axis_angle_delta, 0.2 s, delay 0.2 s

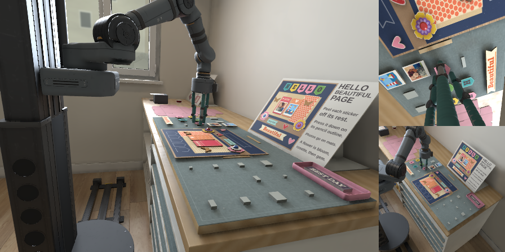R 520 107 41, 0 0 -100, -91 -41 0, 41. Base. Camera 220 -791 251, 26 93 -25, 97 -25 7

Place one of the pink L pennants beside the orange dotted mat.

position: -0.1 -0.2 1.6; rotation: 0.00 0.00 1.00 3.3; gripper: 3.5
base: 0.0 0.0 0.0
